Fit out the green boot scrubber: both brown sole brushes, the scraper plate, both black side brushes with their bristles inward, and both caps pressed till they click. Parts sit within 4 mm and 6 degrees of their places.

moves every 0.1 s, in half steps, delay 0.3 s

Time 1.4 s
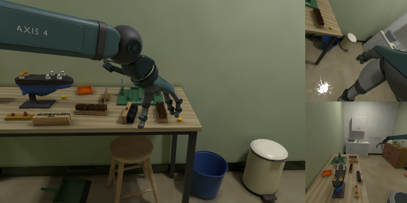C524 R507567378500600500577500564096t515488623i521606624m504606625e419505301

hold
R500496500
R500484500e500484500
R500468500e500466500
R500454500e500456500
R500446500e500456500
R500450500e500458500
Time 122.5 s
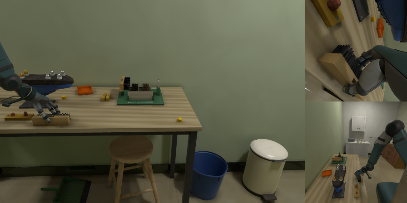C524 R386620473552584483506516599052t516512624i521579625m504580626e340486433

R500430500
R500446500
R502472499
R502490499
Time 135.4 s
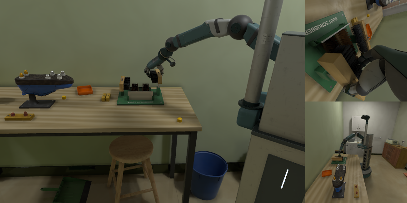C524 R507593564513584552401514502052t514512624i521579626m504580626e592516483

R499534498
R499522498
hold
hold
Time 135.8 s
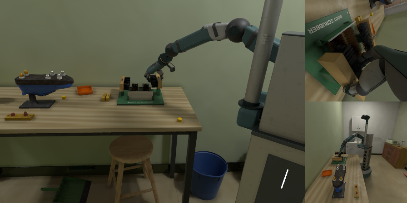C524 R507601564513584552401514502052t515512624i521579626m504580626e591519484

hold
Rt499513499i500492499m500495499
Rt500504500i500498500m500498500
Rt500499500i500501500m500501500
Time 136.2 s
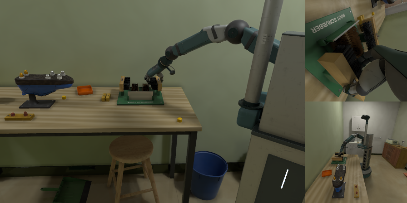C524 R507604564513584552401514502052t515512624i521579626m504580626e590520485

R500500500t500497500i500504500m500504500
Rt500496500i500505500m500506500
Rt500495500i500507500m500506500
Rt500498500i500504500
hold
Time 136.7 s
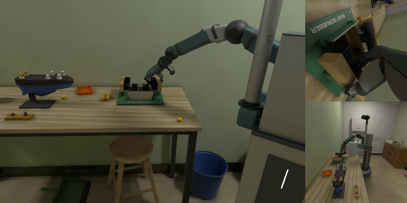C524 R507604563513584552401514502056t515509625i521580626m504581626e590521485

Rt500501500
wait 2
R500476500
R502452496t500505500i500495500m500494500
R509438478497504502500t500511500i500489500m500488500
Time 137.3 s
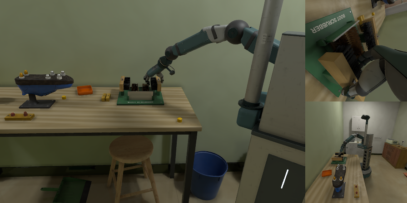C524 R507604563513584552401514502065t515507625i521586626m504587626e590521485

R518442454492508506500t500511500i500489500m500488500
R529456428487514510500t500509500i500495500m500494500
R535470411483518510500t500503500i500496500m500497500
R538480401480518510500t500503500
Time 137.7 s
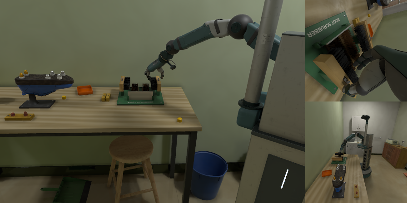C524 R508595561513585551401513504050t515513625i521579626m504579626e592515483

R539484398480518510500t500502499i500496499m500497499
R540490397481518512500t500501500i500499500m500499500
R540494397480518510500
R540502397480518510500
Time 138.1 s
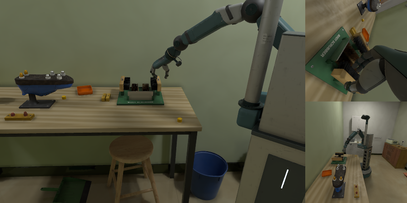C524 R516589541511592539401506515039t515519625i521573626m504574626e599498473

R539510398480518510500
R538526401480516507500
R535540406480514507500
R531556412483514508500
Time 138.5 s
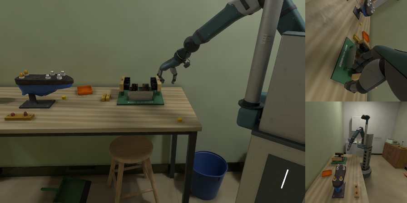C524 R524588519507597525404500527038t515520625i521573626m504573626e607486462

R532564416483512508500
R530566420484510505500
R528562424485510504500
R521550439488508504500
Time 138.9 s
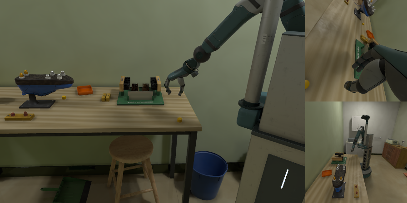C524 R532598499503599511407499537038t515520625i521573626m504573626e611482456

R516536455492506503500
R508520477496502501500
R501506492
hold
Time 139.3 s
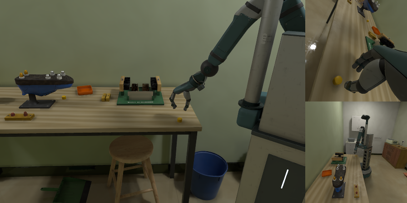C524 R537610485500600501410499543038t515520625i521573626m504573626e608483454

hold
hold
R499518498
R499538498
R497542500
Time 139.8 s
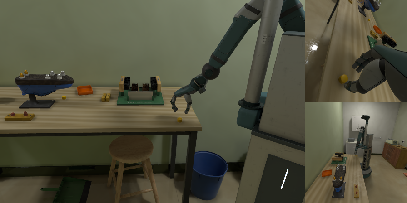C524 R538612483500600500410500544038t515520625i521573626m504573626e607484454

R497534500
R499530498
R502528499
R500518500
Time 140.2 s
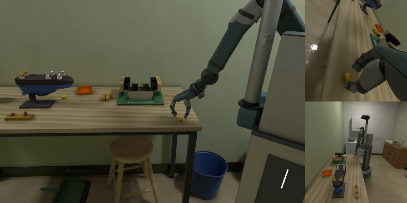C524 R537618483500600500410500544038t515520625i521573626m504573626e602487456

hold
hold
Rt500505500i500494500m500494500
hold
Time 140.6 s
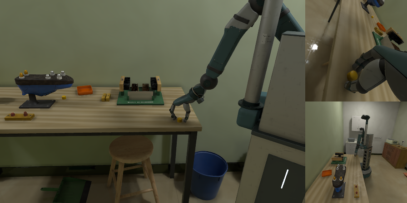C524 R537623483500600500410500544038t515520625i521573626m504573626e598491457

Rt500505500i500493500m500494500
Rt500505500i500494500m500494500
Rt499505500i500494500m500494500
Rt499505500i500493500m500494500
Rt500505499i500493499m500493499
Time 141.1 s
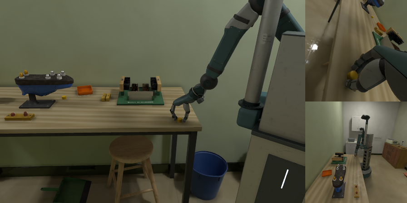C524 R537623483500600500410500544028t516524625i521567626m504568626e598491458

Rt500502499i500497499m500498499
Rt501507498i500496498m500498498
Rt501511497i500495498
Rt501513497i500493498m501497499
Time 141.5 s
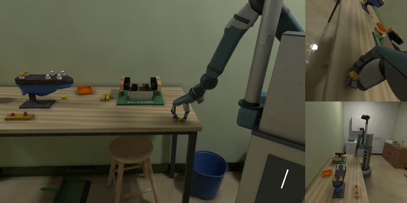C524 R537623483500600500410500544018t515528625i521561626m504561626e598491457

hold
hold
Rm500496498
hold
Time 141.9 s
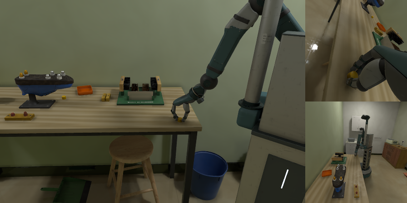C524 R537623483500600500410500544017t515529624i521560625m504561625e598491458

R502496499
R502480499
R500462503500502500500
R493444520500504500500
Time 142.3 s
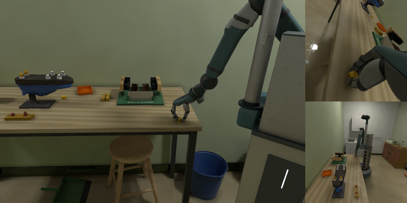C524 R537623483500600500410500544016t515529624i521560626m504561625e598491458

R487434540500508500500
R480432563500510500500
R476434578500512500500
R474438585500512500500
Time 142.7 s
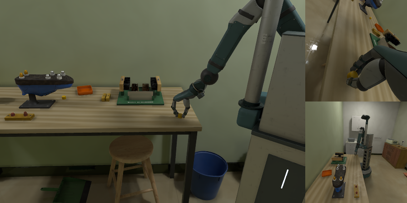C524 R537616484500600500411500545016t515529624i521560626m504561625e603487456

R473438588500512500500
R474444592500512500500
R474452595500512500500
R472466599500512500500
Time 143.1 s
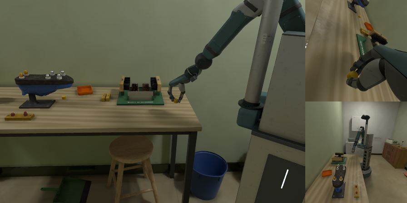C524 R532602499500600500415500552016t515529624i521560626m504561625e609484457

R470478603501512502500
R470490603501510502500
R468496604501510502500
R469498606500510500500
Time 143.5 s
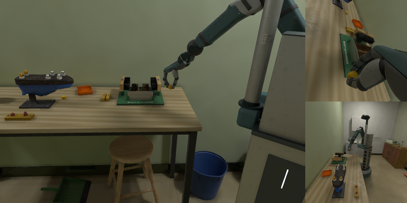C524 R525592519500600499420501560016t515529624i521560626m504561625e608486463

R469500606501510502500
R470500603503508500500
R472500596503508500500
R478500577
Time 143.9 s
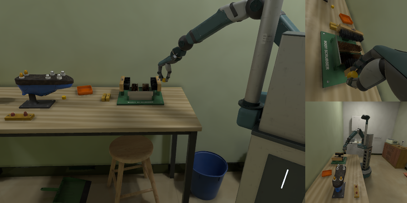C524 R518590541500600499425501566016t515529624i521560626m504561625e602497474

R484500555501504502500
R492498529
hold
hold
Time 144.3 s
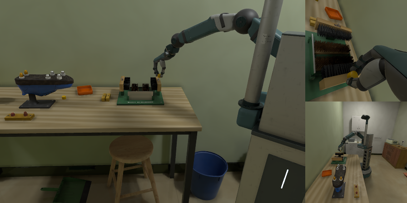C524 R512590560501600499428501570016t515529624i521560626m504561625e596511484

hold
R503510500499500498500t502514496i499491497m500496499
R503522500498500497500t503524492i499484494m500492497
R501526502t504531488i498480491m500490496
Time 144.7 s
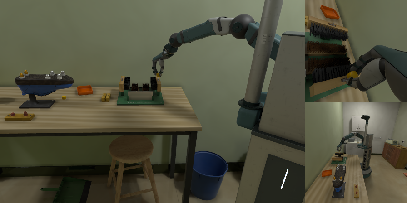C524 R511590564500600500429500570016t515529624i521560626m504561625e595515486

R501520502
R502512499t504531487i499480491m501489496
hold
R501506502m501491496
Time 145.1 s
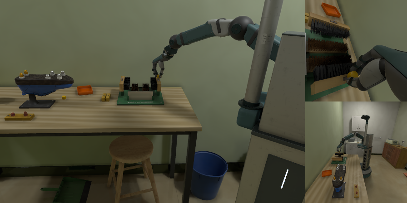C524 R512594564502600499429502570015t515530624i521559625m504561625e594517487

hold
R500500500t503534485i499478490m501489495
R501514502t503536483i498476489m501488494
R501530502t503537482
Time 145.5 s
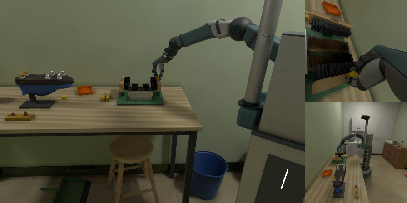C524 R512596564502600499429502570014t517530624i521559625m504560625e594518487

R503538500m501489495
R502544499m501488495
R501546502
hold
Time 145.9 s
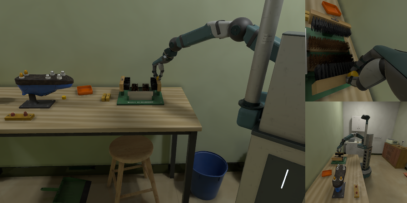C524 R511597564501600499429501570013t518531624i522559625m504559625e594518487

hold
R501528502
R501514502
R501504502
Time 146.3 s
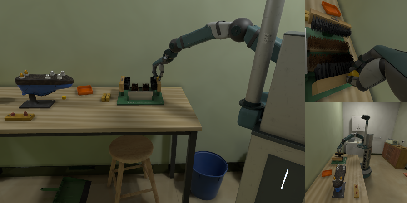C524 R511597564500600500429500570011t518532623i524557625m504559624e594519488

R503496500
R501494502
hold
R501496502
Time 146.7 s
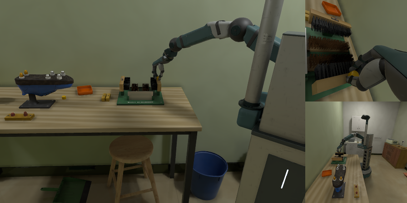C524 R511597564501600499429501570011t518532623i524557625m504559625e594518487

hold
Rt503535484m501486493
R501496502
R501494502
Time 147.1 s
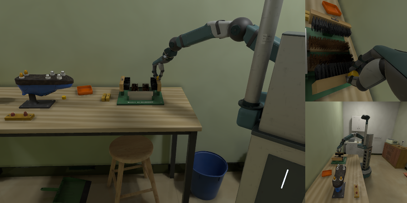C524 R512596564502600499429502570012t517532623i524557625m504560626e594518487

R501494502
hold
hold
R501484502t501529488i496482492m501489494
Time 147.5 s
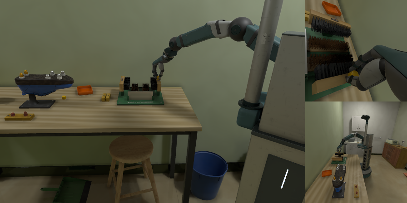C524 R512596564502600499429502570011t518532624i524557625m503560625e594518487

R501474502t501524491i496485493m501490495
R501478502t500521493i497487495m501492496
R502494499t500515496i499490497m501494498
Rt500512497i500492497m501495498
Rt500512497
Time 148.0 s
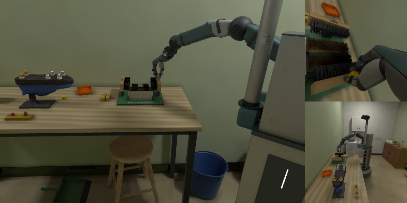C524 R512593564501600499429502570013t517531624i521558625m503560625e595517487

Ri499491497
R500502500498502501500t501515496i499491497
R500504500497506502500
R500506500495508504500t502516495
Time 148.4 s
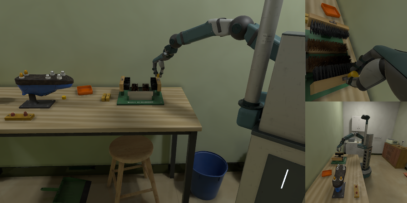C524 R512592564502600499429502570015t516529624i521559625m504560625e595516487

R499510498495508504500i499490496
R499514498t502517495
R500518500m500494497
Ri499489496
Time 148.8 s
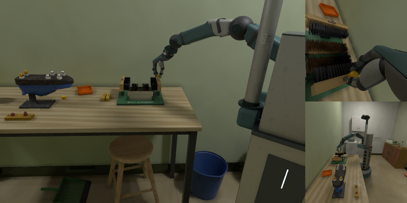C524 R512593564500600496432503573015t516530624i521559625m504560625e594517487

R502506499t502517495
hold
Rt502518494
Rt502519494i499488496
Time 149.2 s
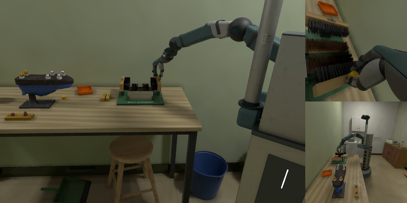C524 R511596564499600496433503574014t516530624i521559625m504560625e594518487

R500502500
Rt501514496i500491497m501495498
R500502500t500505499i500497499m500498499
Rt500499500i500501500m500501500
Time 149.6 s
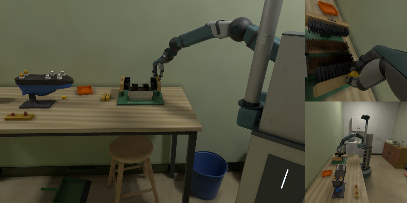C524 R511596564499600496433503574014t516530624i521559625m504560625e594518487

Rt500497500i499503500m500503500
Rt500496500i500505500m500505500
Rt500490500i500513500m500512500
Rt499493500m500510500
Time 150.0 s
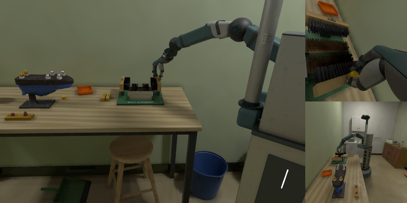C524 R511597564499600496433503574016t516529625i521560626m503561625e594518487

Rt499497500i500507500
Ri500501500m501502500
hold
Rm500499500
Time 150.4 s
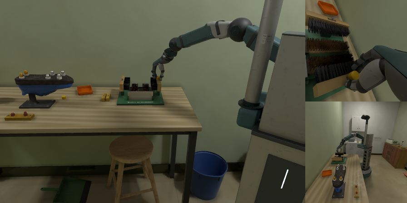C524 R511597564499600496433503574035t516521625i521571626m504571625e594518488

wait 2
R504486499503498500500
R504474499506494501500
R503468498507492500500
R505474496506494498500
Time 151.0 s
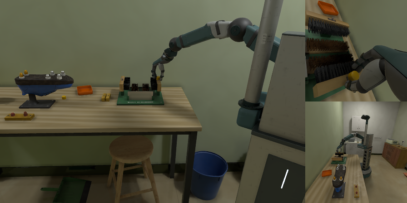C524 R511597564499600496433503574036t515521625i521572626m504572625e594518488

R503484498
hold
R500500500
R500500500500500500500t500505500i500494500m500495500
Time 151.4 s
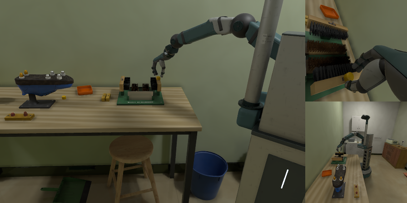C524 R512591564499600500429499571036t515521625i521572626m504572625e596514486

hold
Rt500505500i500494500m500495500
Rt500505500i500494500m500495500
Rt500505500i500494500m500495500
Rt500505500i500494500m500495500
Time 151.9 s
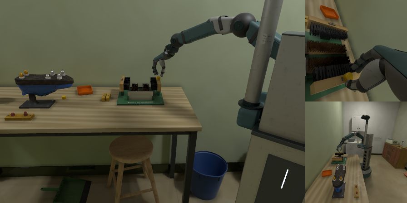C524 R512591564499600500429499571028t515525625i521568626m504568625e596514486

Rt500505500i500494500m500495500
Rt500505500i500494500m500495500
Rt500505500i500494500m500495500
Rt500505500i500493500m500495500
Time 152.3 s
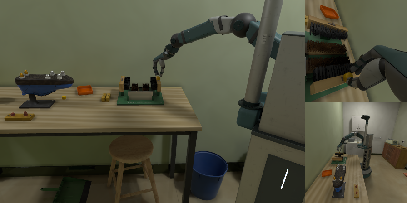C524 R512591564499600500429500571016t515530625i521561626m504563625e596514486

Rt500505500m500495500
Rt499505500m500495500
R500500500t499505500i500498499m500495500
R500508500t500504499i500497499m500499500
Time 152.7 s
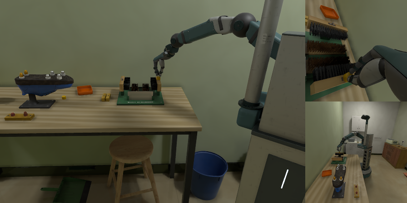C524 R512591564499600500429500571004t516536625i521554626m504557625e596514486

R500518500t501509497i499494498m500497499
R500530500t501504498i500499499m500499499
R502538499t501505498i500499499
R502550499t502511496i500495498m500499500
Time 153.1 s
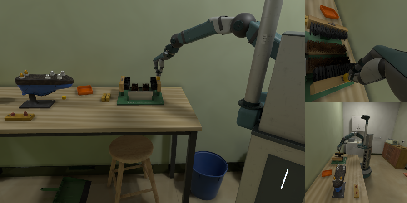C524 R512592564500600500429500571000t515540625i521549625m504551625e596514486

R503556498t503520493i499491496m501497499
R503540498i499490495
R503520498t503521492i499491496
R500502497t502516494i498493497m500499500
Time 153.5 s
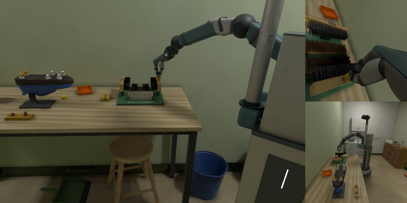C524 R512593564498600502429497571000t514539625i521547624m504549623e595515486

R499488496t501512496i497495498m499500500
R500486497t501504498i499500499m499505501
Rt501490500i500513500m500514501
Rt501480501i500519501m500517502
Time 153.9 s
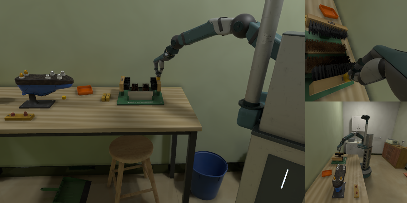C524 R512592564499600501430499571000t514542624i523548625m505549624e596515486

Rt501480501i501519500m500518501
Ri500512500
hold
hold
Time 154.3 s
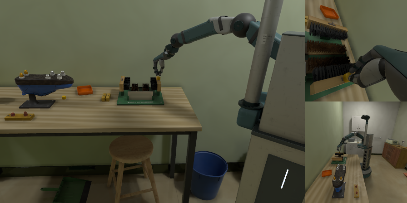C524 R512591564499600500429499571011t515534624i521560626m504561625e596514486

hold
hold
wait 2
R500510500
R500522500
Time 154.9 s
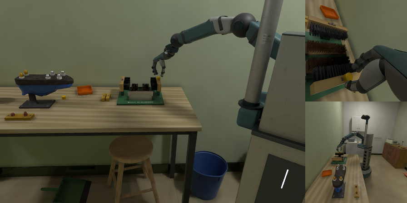C524 R512591564499600500429500571035t515521625i522572626m504572626e596514486

R498526501499500498500
R498522501
R498512501
R500504500
hold
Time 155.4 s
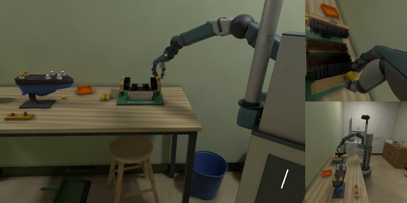C524 R512594564500600500429500571036t515521625i522572626m504572626e595516487

Rt500506500i500494500m500494500
hold
Rt500506500i500494500m500494500
Rt500505500i500494500m500494500
Rt500505500i500494500m500494500
